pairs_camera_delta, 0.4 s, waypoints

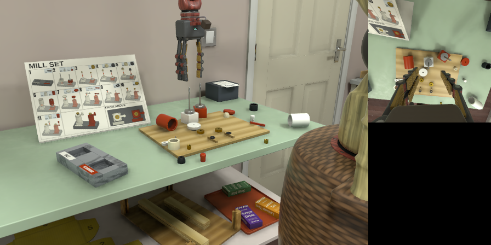R 25 -172 1089, 3 95 33, 76 -23 60, 64. Camera 1253, -2 -94 -33

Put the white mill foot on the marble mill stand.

position x=-7 y=+10 z=+6 rotation rx=+0.2 ry=-0.3 rz=+0.4 grip=+1
